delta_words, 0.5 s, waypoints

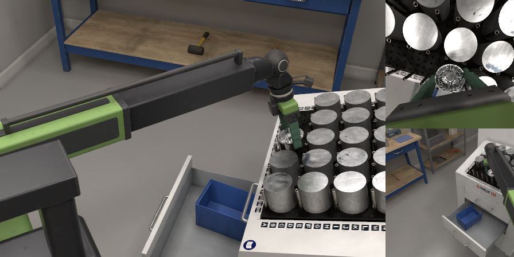R 317 954 1153, 30 95 -9, 20 -16 -97, 79. Camera 1926, 1 63 78, 100 -2 0

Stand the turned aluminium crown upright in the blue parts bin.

R up 67 tipaway 0 close 10
